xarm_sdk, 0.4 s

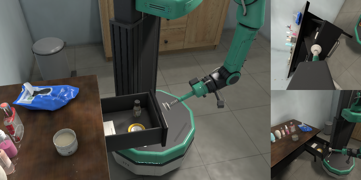R 211 -273 693, -59 -71 -39, -11 54 -83, 40. Camera 467 -859 1348, -42 62 -67, 83 56 -1
arm.set_servo_cartesian([210.7, -273.5, 692.9, -114.8, -23.2, 150.9])
arm.set_gripper_position(850)

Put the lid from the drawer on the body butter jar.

arm.set_servo_cartesian([213.2, -296.3, 740.6, -124.5, -28.5, 168.6])
